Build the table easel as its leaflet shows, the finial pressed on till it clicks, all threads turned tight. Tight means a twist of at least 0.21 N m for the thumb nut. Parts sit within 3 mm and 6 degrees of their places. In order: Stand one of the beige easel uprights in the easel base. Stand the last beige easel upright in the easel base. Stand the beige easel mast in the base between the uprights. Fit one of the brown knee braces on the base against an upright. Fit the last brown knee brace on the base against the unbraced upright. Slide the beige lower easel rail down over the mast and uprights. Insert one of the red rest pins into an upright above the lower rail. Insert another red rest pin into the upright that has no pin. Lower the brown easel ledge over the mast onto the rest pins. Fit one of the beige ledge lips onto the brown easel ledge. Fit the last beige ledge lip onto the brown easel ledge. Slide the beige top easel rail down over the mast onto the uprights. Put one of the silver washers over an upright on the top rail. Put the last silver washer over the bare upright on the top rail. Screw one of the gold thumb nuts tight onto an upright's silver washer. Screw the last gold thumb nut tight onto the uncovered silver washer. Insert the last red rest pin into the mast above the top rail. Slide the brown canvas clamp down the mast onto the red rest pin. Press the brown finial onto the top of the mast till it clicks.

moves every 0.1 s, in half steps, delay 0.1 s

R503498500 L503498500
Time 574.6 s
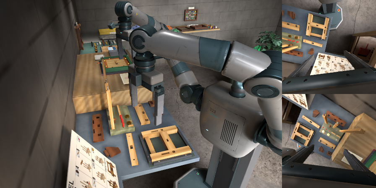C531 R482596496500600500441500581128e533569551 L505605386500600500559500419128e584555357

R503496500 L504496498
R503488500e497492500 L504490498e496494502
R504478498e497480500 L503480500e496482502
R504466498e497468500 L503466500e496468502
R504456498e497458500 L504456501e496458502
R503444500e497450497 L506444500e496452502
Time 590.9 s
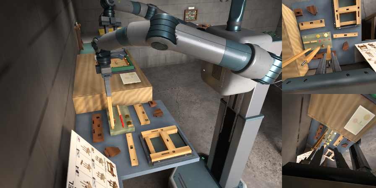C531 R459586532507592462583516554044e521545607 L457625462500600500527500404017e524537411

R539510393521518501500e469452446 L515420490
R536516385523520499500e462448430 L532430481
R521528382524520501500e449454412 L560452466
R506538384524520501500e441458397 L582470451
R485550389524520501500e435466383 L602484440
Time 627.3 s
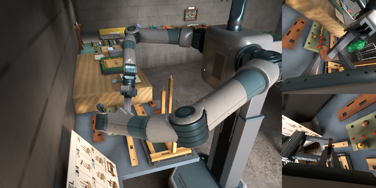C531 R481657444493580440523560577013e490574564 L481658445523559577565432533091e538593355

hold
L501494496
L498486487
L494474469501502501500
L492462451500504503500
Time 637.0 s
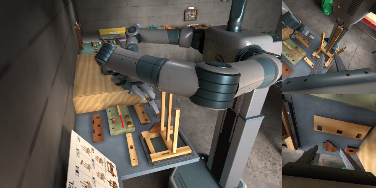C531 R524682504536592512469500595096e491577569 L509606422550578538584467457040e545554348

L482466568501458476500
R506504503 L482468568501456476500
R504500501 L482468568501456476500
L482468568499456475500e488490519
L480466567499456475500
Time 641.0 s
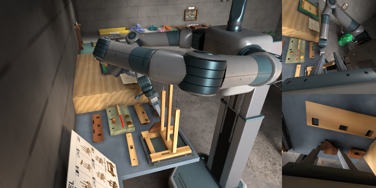C531 R529692506536593511469500595075e491584569 L498591453538559571573434516040e541550354

R501496499500500500490
R501488499500500500490
R500474500501498501500
R493454496502494504500
R484434490504488510500e488444475
R468418481507478515500
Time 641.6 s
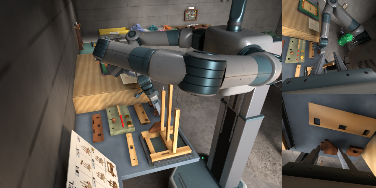C531 R528686506533593513466499594075e491580568 L498591453538559571573434516040e541550354

R457410475510470521500
R448408470512466522500
R446408467512464525500
R446406467512464525500e494412417
R447404466513462527500
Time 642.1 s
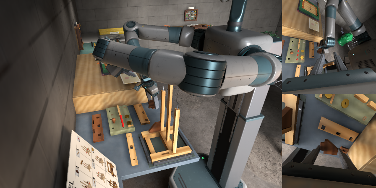C531 R517667500513596525446485583075e488562554 L498591453538559571573434516040e541550354

R448404464513462527500
R451404461513462527500
R457402459512462528500
R462402456512462528500e520412427
R469400451510462527500e527414423
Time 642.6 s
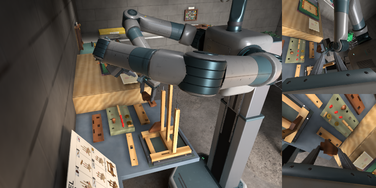C531 R507647491486593534431466564075e490543538 L498591453538559571573434516040e541550354

R475400448512464525500e531416424
R483400445513464527500
R487400444512464528500
R492400442512462528500
R496400441510462527500
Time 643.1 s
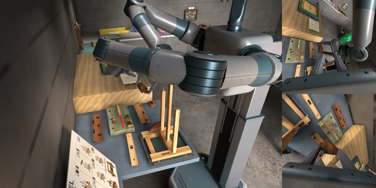C531 R503626479459585534425448540075e498526522 L498591452538559571573434516040e541550354

R500402439512462525500e552430437
R501402438512464525500e555432439
R503404439512464525500e557436446
R504412443510466524500e553446456
R505430455509474520500
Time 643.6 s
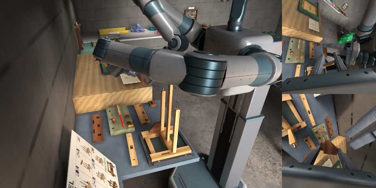C531 R502606466436573526429432515075e510511510 L498591452538559571573434515040e541550354

R504450470506482514500
R502470483503490508500
R501484493500494506500
R501492499
R501496501
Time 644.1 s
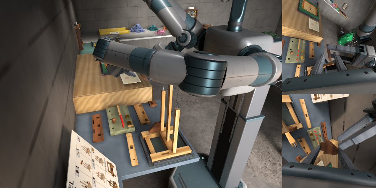C531 R503599462429567522433427507075e514507507 L498591452538559571573434516040e541550354

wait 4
R502500504
hold
hold
hold
R503498503 L504502507
L507506513
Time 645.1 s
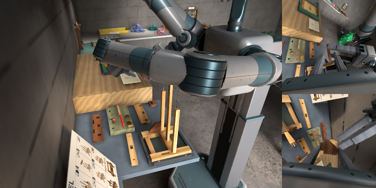C531 R503599462429567522433427507075e514507507 L498591452538559571573434516040e541550354

L513514521
L516520529499500501500e493504507
L519524535e493500510
L521524536e490506510
L518524534e492508509
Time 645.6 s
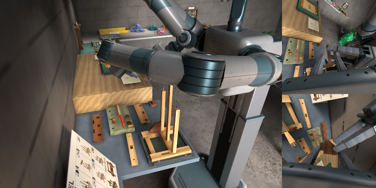C531 R503599462429567522433427507075e514507507 L501596458538560571574434516040e540551355

L516520529
L513516521
L510510515
hold
hold
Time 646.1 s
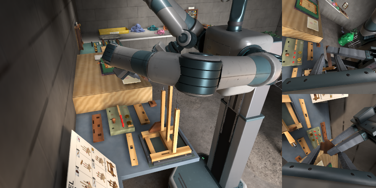C531 R503599462429567522433427508075e514507507 L503599462538560571574434516040e539552356

hold
L503498506499500501460
hold
hold
hold
